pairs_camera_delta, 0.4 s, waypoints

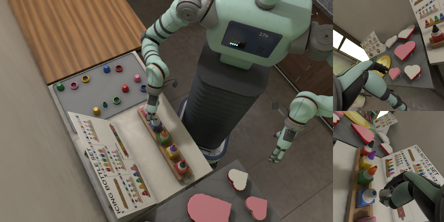R -58 15 1089, -7 44 90, -23 87 -44, 16, tips 13 26 104, 17 54 105, 3 54 105. L 400 136 958, -7 43 90, 31 -85 43, 81, tips 13 10 103, 18 -89 104, 3 -90 105. Base. Camera 1137, 7 -44 -90

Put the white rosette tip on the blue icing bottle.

R: position x=+15 y=+11 z=+12 rotation rx=-0.1 ry=+0.1 rz=-0.2 grip=-15 thumb thumb_x=+1 thumb_y=+10 thumb_z=-3 index index_x=+0 index_y=-7 index_z=-2 middle middle_x=+0 middle_y=-4 middle_z=-1 | L: position x=+0 y=-1 z=+0 rotation rx=-0.1 ry=-0.1 rz=+0.0 | base forward=+0 left=+0 turn_left=+0.0
